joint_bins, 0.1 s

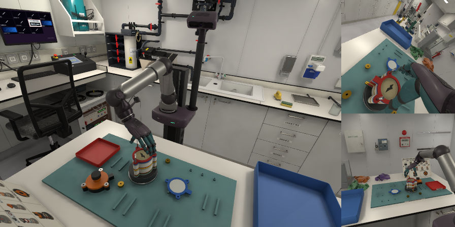R joints -15 40 -22 64 51 84 -101, 610 140 182, 0 0 -100, 1 100 0, 96, tips 15 -13 122, 21 106 124, 4 106 126, -12 107 122, -28 103 103. Torso joints 696. Base. Camera 1087 473 661, -81 -35 -47, -43 90 6

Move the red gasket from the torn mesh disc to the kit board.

128 129 129 130 128 126 126 255 128 128 128 128 128 128 128 128 128 128 128 128 128 128 128 128 128 128 128
